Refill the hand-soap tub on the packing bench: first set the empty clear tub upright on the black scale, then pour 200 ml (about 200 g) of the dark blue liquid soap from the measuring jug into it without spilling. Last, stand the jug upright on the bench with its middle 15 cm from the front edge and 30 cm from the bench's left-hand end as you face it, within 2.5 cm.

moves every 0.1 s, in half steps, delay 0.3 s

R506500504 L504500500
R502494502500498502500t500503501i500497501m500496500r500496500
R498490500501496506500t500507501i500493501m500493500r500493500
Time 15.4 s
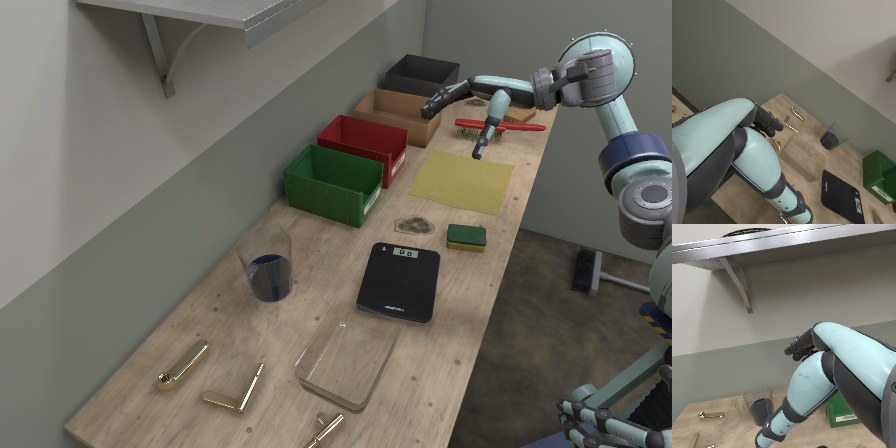C542 R543599418432566468439473575096t515488623i521606624m504606625r487607622e636606481 L570614309483551584595487527096t515512623i521394624m504394625r487393622e628632212

R490484495501492512500t500510501i500490501m500490500r500490500
R483476489501486516500t500511500i500490500m500490500r500490500
R475466484502482522500t500510500i500491500m500489500r500490500
R469460481502478526500t500510500i500490500m500489500r500490500
R468456479501476530500t500510500i500490500m500489500r500490500
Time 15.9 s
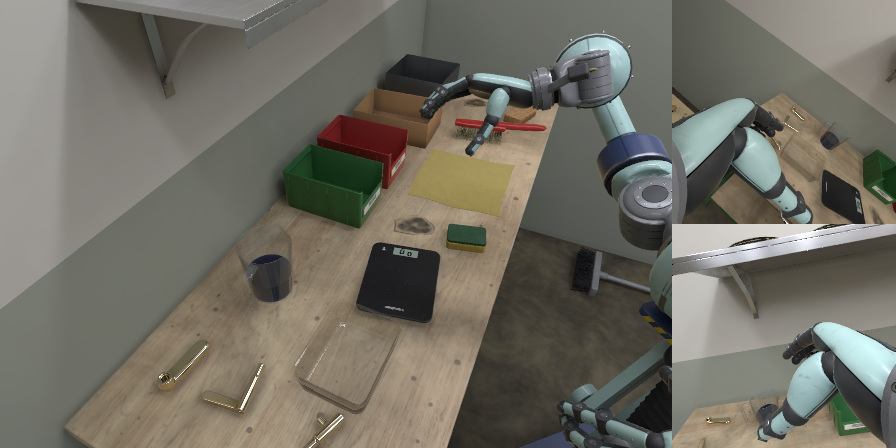C542 R540596416429561464437468570081t515499624i521594626m504596625r488596622e634608481 L570614308483551584595487527096t515512623i521394624m504394625r487393622e628632212

R466456479501476530500t500511500i500489500m500490500r500489500
R466458479503478530500t500511500i500490500m500490500r500489500
R468460477503478530500t500510500r500490500
R472462474505476531500t500502500i500495500m500495500r500495500
R478468472507476531500t500502500i500496500m500496500r500497500
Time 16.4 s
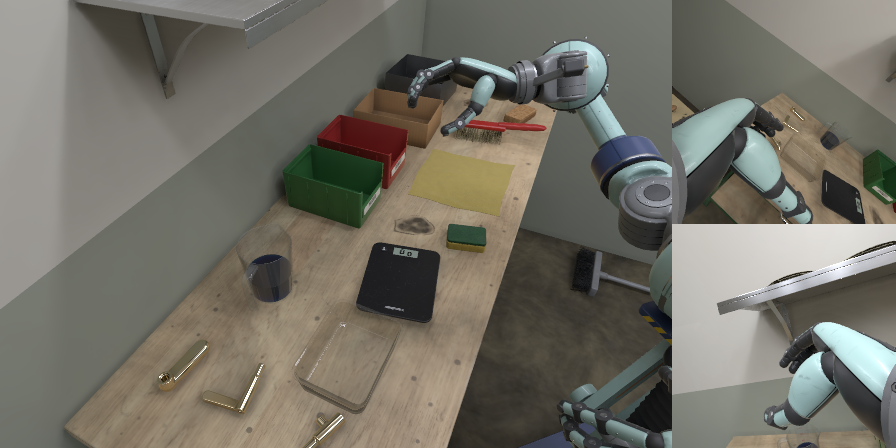C542 R530584409425543450434449556048t515515624i521578626m504578625r488579622e627613482 L570614309483551584595487527096t515512623i521394624m504394625r487393622e628632212

R482472470508478529500t500499500i500499500m500499500
R489478467510478529500t501511498i500494499m500497499
R491482467514478529500t500501500i500499500m500499500
R493484465516480529500t500503500i500497500m500499500
R495486465514480529500t499498500i500502500
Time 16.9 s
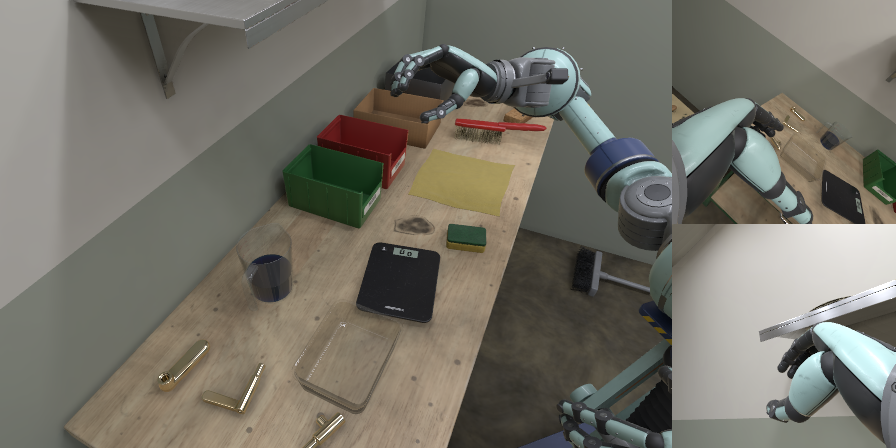C542 R523576400427527437441428537036t515521624i521572625m504573625r488572622e619617482 L570614309483551584595487527096t515512623i521394624m504394625r487393622e628632212

R497488466514480527500t500499500
R497492466516480527500
R499498466518480528500
R503506466520480526500
R505514464520480524500
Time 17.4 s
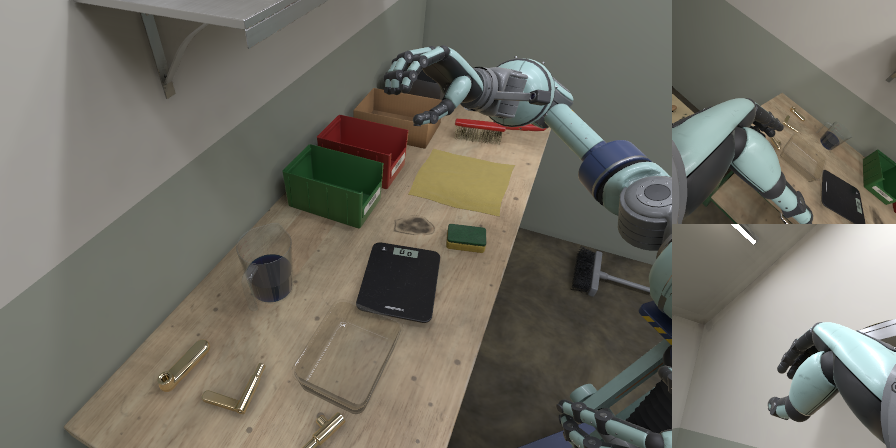C542 R521572389434520427457411515034t515522624i521572625m504572625r488572622e610621480 L570614308483551584595487527096t515512623i521394624m504394625r487393622e628632212

R507524462520482524500
R509530461522482524500
R511534461522482522500
R511530465520482522500
R509528463520484522500
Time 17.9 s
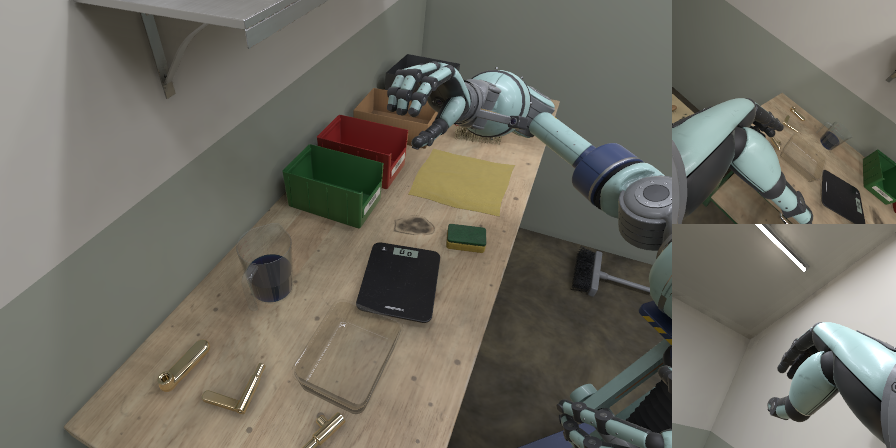C542 R521577377444522420478403489034t515522624i521572625m504572625r488572622e601625477 L570614309483551584595487527096t515512623i521394624m504394625r487393622e628632212

R509530461522484522500
R509534461522482522500
R509538463524482520500
R509540467524482520500
R508542473527482518500
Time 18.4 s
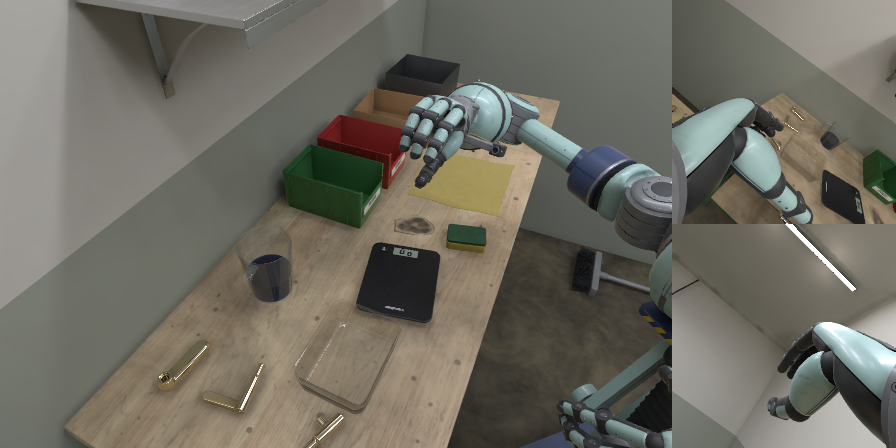C542 R523585366452528417502405468034t515522624i521572625m504572625r488572622e592627474 L570614308483551584595487527096t515512623i521394624m504394625r487393622e628632212

R508550475527482518500
R508552479527482518500
R508556481529482517500
R508558483529482517500e460496471
R508560483529484515500
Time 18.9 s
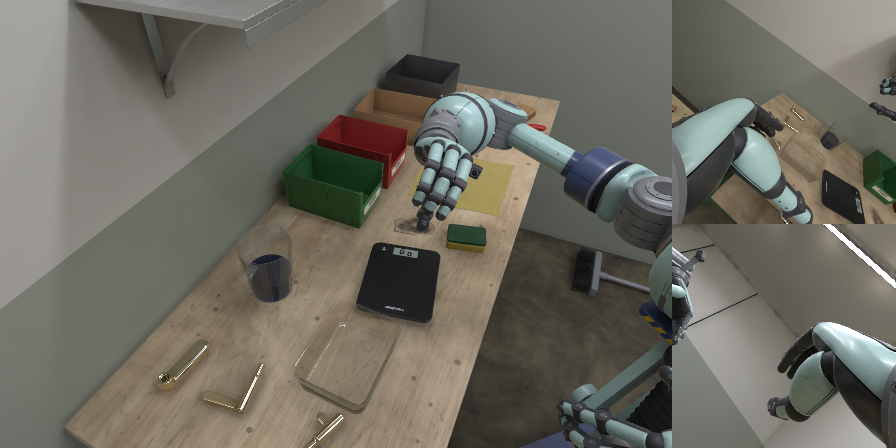C542 R525599358460541418525418448034t515522624i521572625m504572625r488572622e586627470 L570614308483551584595487527096t515512623i521394624m504394625r487393622e628632212

R508558481529484517500
R508558481529482517500
R508558483529482517500
R505558486531484515500
R505556490531484515500
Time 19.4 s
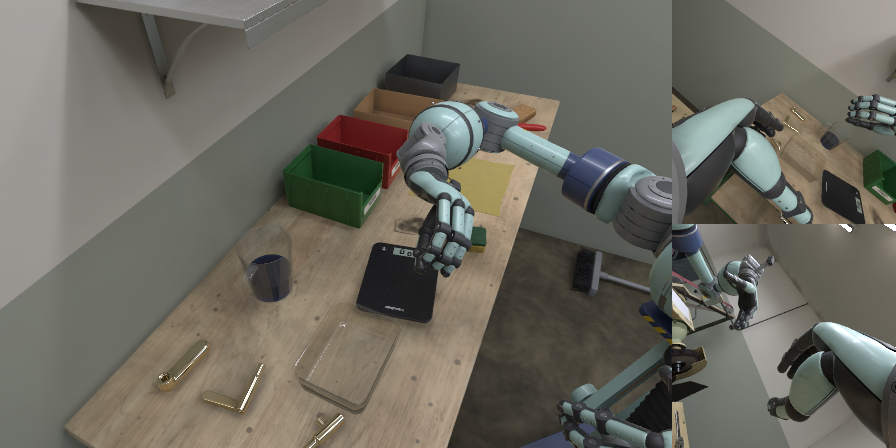C542 R526616353466557425546440434034t515522624i521572625m504572625r488572622e579626465 L570614309483551584595487527096t515512623i521394624m504394625r487393622e628632211

R502552496531484515500
R500552504531484513500
R497550510531484511500
R494548518533484511500
R494546522533486511500
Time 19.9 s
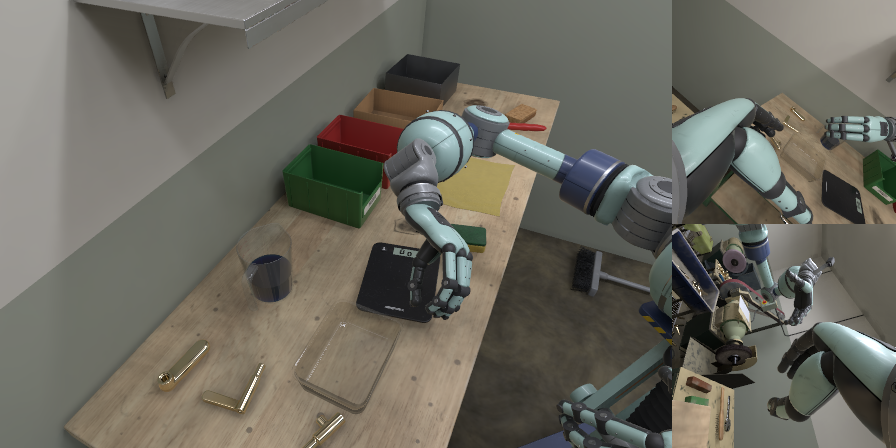C542 R526633351468572439563467429034t515522624i521572625m504572625r488572622e573625460 L570614308483551584595487527096t515512623i521394624m504394625r487393622e628632211

R494544524533486511500
R494546524533486511500
R494548524533486509500
R492548523533486509500e469486461
R492546521533486511500e469490461
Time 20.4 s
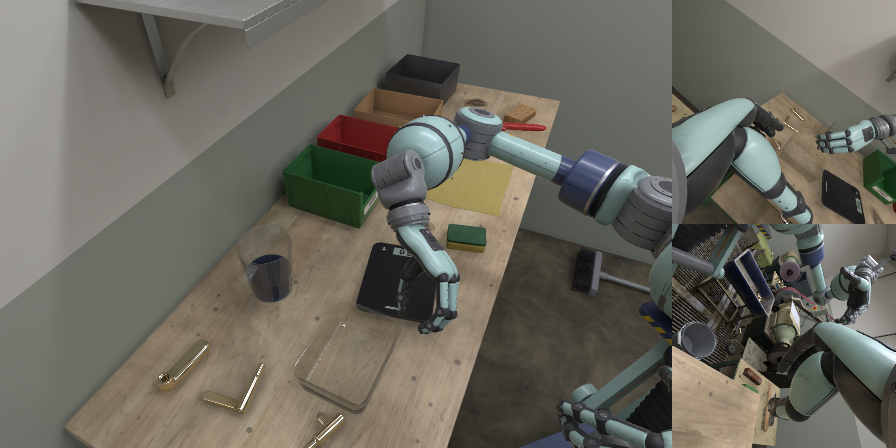C542 R524647358468585458575496434034t515522624i521572625m504572625r488572622e569623455 L570614308483551584595487527096t515512623i521394624m504394625r487393622e628632211

R492552521533486511500e469498461
R492566521533486509500e469502459
R490578519529488509500
R489580513522490506500
R489574507512494503500 L502494502
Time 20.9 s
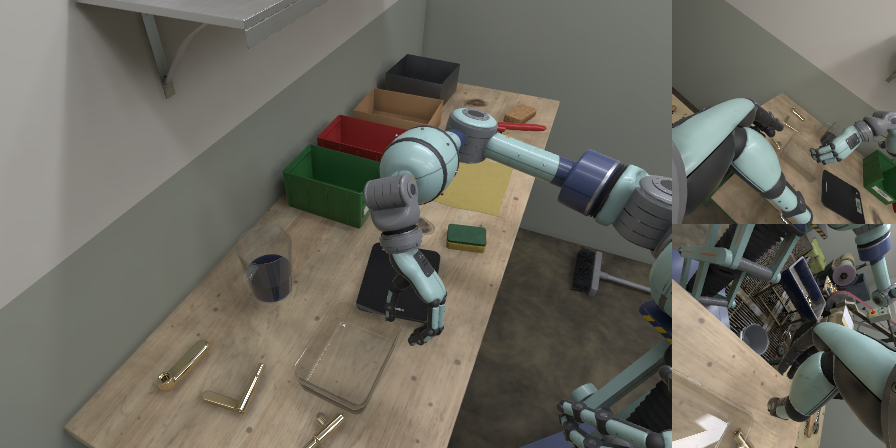C542 R521662365464592481582521447034t515522624i521572625m504572625r488572622e564621449 L570614308483551584595487527096t515512623i521394624m504394625r487393622e628632211

R492564503506498503500
R496548500
R500532500
R500518500
R502506500
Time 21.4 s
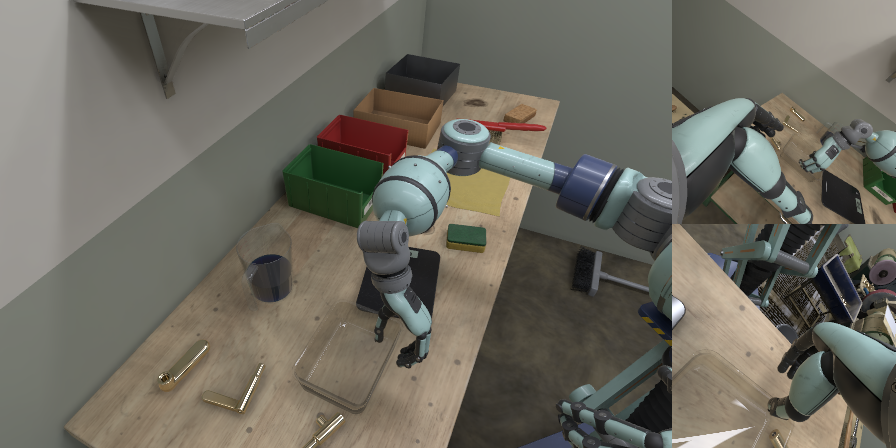C542 R517681367462592490584529454034t515522624i521572625m504572625r488572622e562626446 L570613309483551584595487527096t515512623i521394624m504394625r487393622e627632212

hold
hold
hold
hold
hold
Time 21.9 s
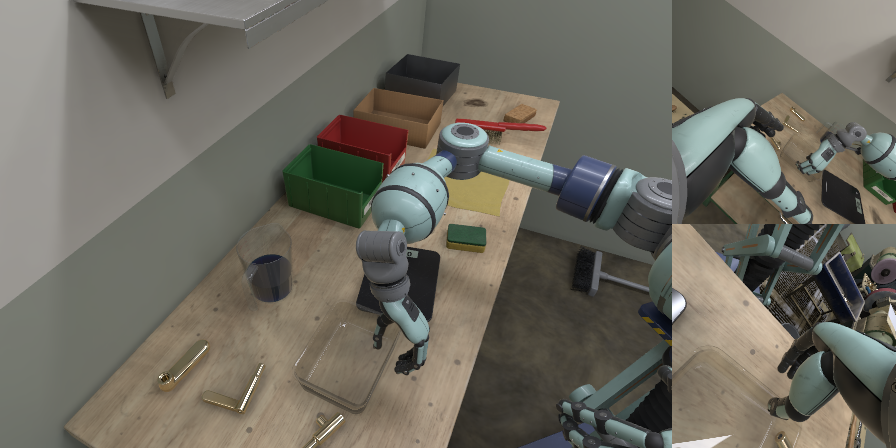C542 R517683367462592490584529454034t515522624i521572625m504572625r488572622e562627446 L570613309483551584595487527096t515512623i521394624m504394625r487393622e627632212

R506496503
hold
L504498502
hold
hold
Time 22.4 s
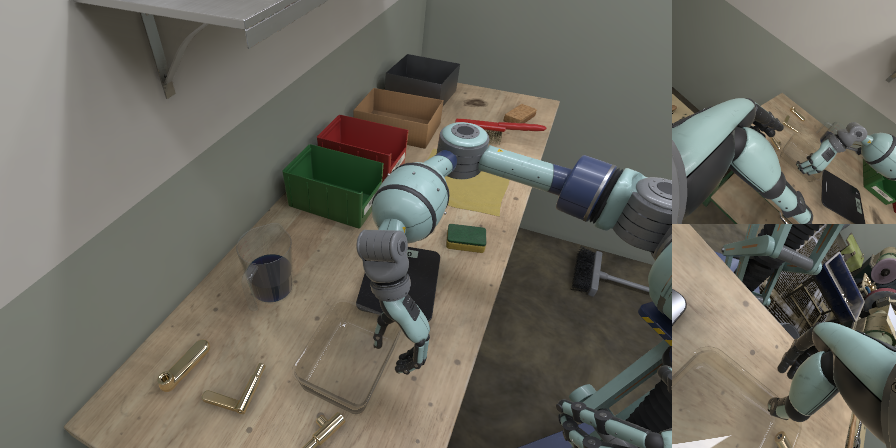C542 R517683367462592490584530454034t515522624i521572625m504572625r488572622e562627446 L570613309483551584595487527096t515512623i521394624m504394625r487393622e627632212

R502506500
R500518502
R496532506502502502500
R492542505
R494544503
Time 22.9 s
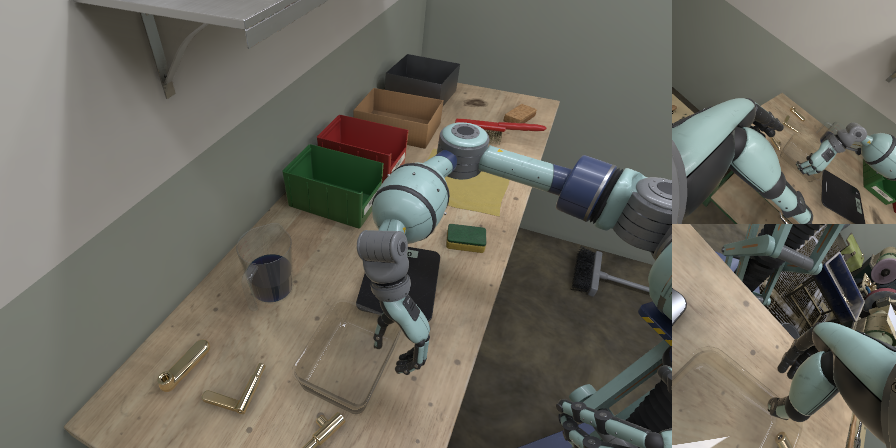C542 R517685367462592490584529454034t515522624i521572625m504572625r488572622e562628446 L570614309483551584595487527096t515512623i521394624m504394625r487393622e627632212

R496542502
R498534502
R498526500
R500516500
R502508500
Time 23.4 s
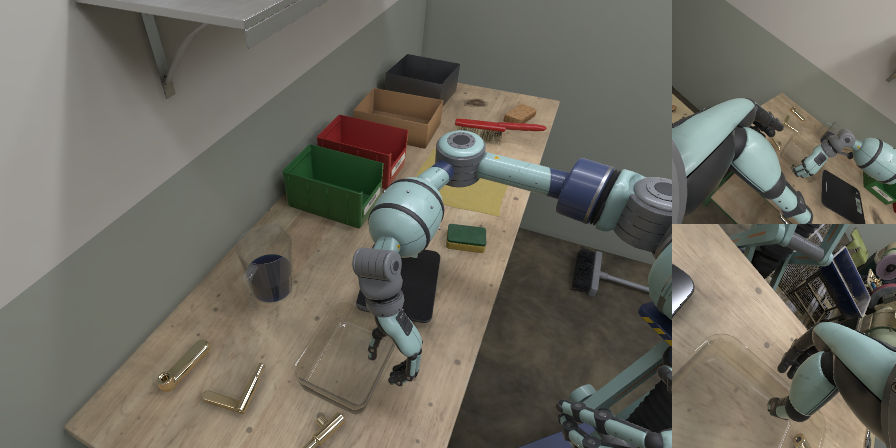C542 R515696368461592491583531454034t515522624i521572625m504572625r488572622e561632445 L570614309483551584595487527096t515512623i521394624m504394625r487393622e627632212

hold
R504500500
hold
hold
Rt500501500i500499500m500499500r500498500
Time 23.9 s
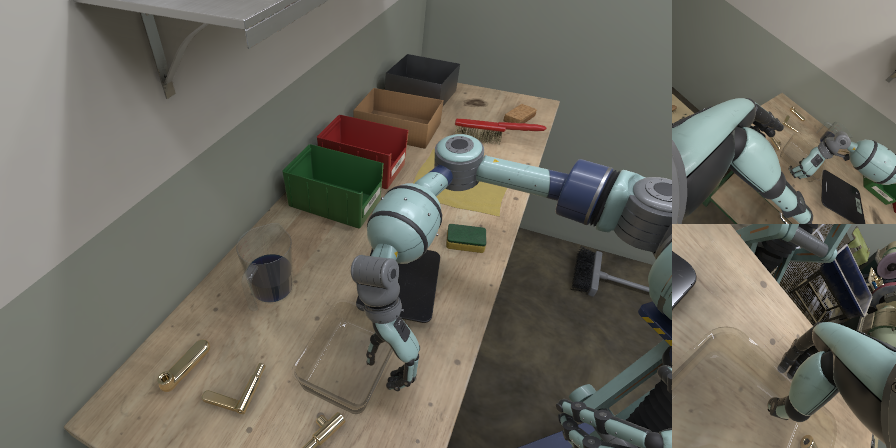C542 R515699368461592491583531454034t515522624i521572625m504572625r488572622e561633445 L570614309483551584595487527096t515512623i521394624m504394625r487393622e627632212

Rt500504500i500496500m500495500r500495500
Ri500496500r500495500
Rt500504500i500496500m500495500r500495500
Rt500503500i500496500m500495500r500495500
Rt500503500i500496500m500495500r500495500
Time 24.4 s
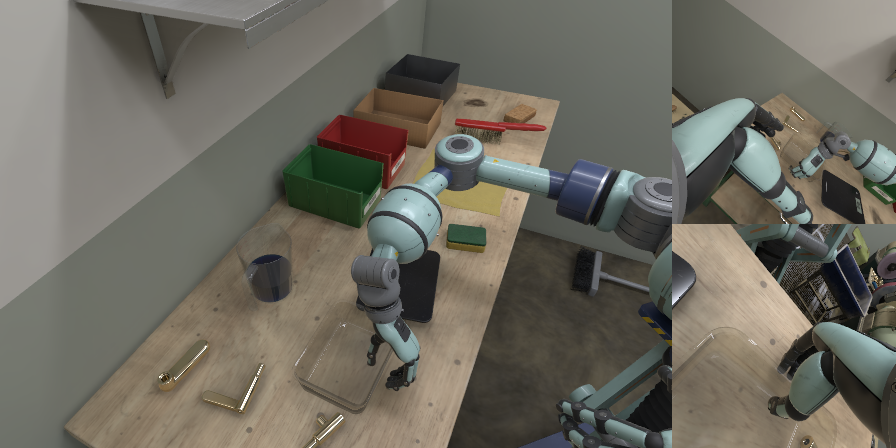C542 R515699368461592491583531454028t515525624i521569625m504568625r488568622e561633445 L570614309483551584595487527096t515512623i521394624m504394625r487393622e627632212

Rt500503500i500496500m500495500r500495500
Rt499503500i500496500m500495500r500495500
Rt499504500i500496500m500495500r500495500
Rt500504500i500496500m500495500r500495500
Rt500504500i500495500m500495500r500495500
